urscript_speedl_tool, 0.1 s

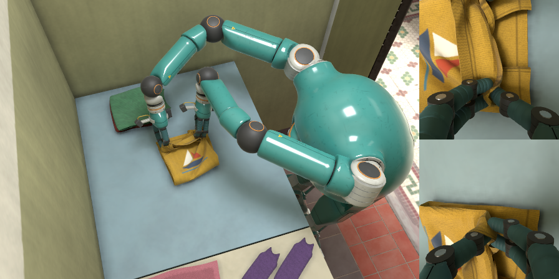R -181 1284 822, 11 93 -36, -42 37 83, 0, tips 0 -3 146, 12 6 147, -12 8 147. L -59 1285 868, -15 94 -31, -24 27 93, 0, tips 0 9 145, 12 -4 146, -12 -6 147. Base. Camera 1340, -1 84 55, 100 2 0

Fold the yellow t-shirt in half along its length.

speedl(in_tool([0.005, -0.060, -0.068, -0.01, -0.06, 0.06]), a=5) # right
rq_move(255) # right
set_thumb([0.000, 0.000, 0.000]) # right
set_index([0.000, 0.000, 0.000]) # right
set_middle([0.000, 0.000, 0.000]) # right
speedl(in_tool([0.018, -0.057, -0.061, 0.00, 0.00, 0.00]), a=5) # left
rq_move(255) # left
set_thumb([0.000, 0.000, 0.000]) # left
set_index([0.000, 0.000, 0.000]) # left
set_middle([0.000, 0.000, 0.000]) # left
set_base([0.000, 0.000, 0.00])
